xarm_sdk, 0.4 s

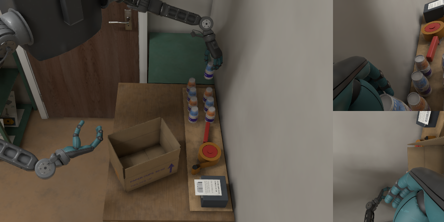R 299 -134 384, -41 79 45, 65 60 -47, 53, tips 15 13 124, 21 81 126, 4 81 125, -12 81 122. L 312 636 223, -1 -7 -100, -99 16 0, 35, tips 15 -21 124, 21 -70 125, 4 -72 126, -12 -65 121. Base. Camera 1010 -547 1398, -42 50 -76, 74 68 5
right.set_servo_cartesian([299.2, -133.8, 384.0, -46.1, -49.8, -8.8])
right.set_gripper_position(466)
right.move_thumb(15.1, 13.1, 124.4)
right.move_index(21.2, 80.7, 125.9)
right.move_middle(3.9, 80.6, 125.3)
right.move_ring(-12.4, 81.2, 121.7)
left.set_servo_cartesian([312.2, 636.1, 223.0, 179.9, -3.9, -99.5])
left.set_gripper_position(309)
left.move_thumb(15.2, -21.0, 124.1)
left.move_index(21.2, -69.5, 125.3)
left.move_middle(3.5, -72.2, 125.8)
left.move_ring(-12.3, -64.9, 121.5)
base.move(0.0, 0.0, 0.0)

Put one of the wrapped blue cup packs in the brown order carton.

right.set_servo_cartesian([299.2, -133.8, 384.1, -46.1, -49.8, -8.8])
right.set_gripper_position(468)
right.move_thumb(14.9, 13.4, 124.4)
right.move_index(21.2, 80.2, 125.1)
right.move_middle(3.9, 80.4, 125.2)
right.move_ring(-12.4, 81.6, 121.7)
left.set_servo_cartesian([321.7, 564.4, 317.2, 178.2, -4.1, -123.9])
left.set_gripper_position(176)
left.move_thumb(15.2, -31.9, 122.1)
left.move_index(20.9, -65.4, 124.5)
left.move_middle(4.5, -67.3, 123.9)
left.move_ring(-12.4, -65.7, 121.5)
base.move(0.1, 0.2, 0.0)
